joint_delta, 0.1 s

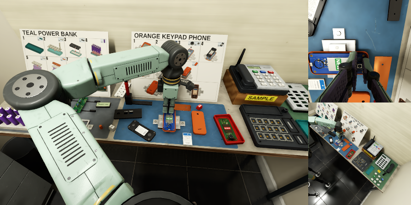R joints -55 104 86 113 76 88 32, 673 -27 849, 0 0 -100, 100 -2 0, 9. Torso joints 588. Base. Head 4 45. Camera 237 5 1319, 70 5 -71, 6 -100 0

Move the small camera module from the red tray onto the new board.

R499498502501502498501499 B500500500
